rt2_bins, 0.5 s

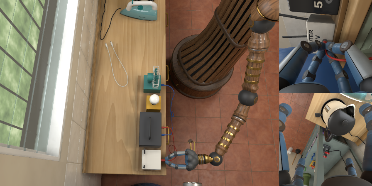R 333 -509 346, 5 0 -100, 75 -66 4, 195, tips 0 -110 179, 109 0 179, 0 109 179, -109 0 179. L 767 685 44, 93 -36 -9, -33 -69 -64, 2, tips 0 11 178, 10 0 177, 0 -10 178, -11 -1 178. Base. Camera 961 670 1560, -13 -28 -95, -92 39 1

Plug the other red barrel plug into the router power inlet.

0 128 128 128 128 128 128 0 128 128 128 128 128 128 128 128 128 128 128 128 135 125 127 128 128 128 255 128 130 129 130 128 130 128 126 129 126 128 130 128 128 128
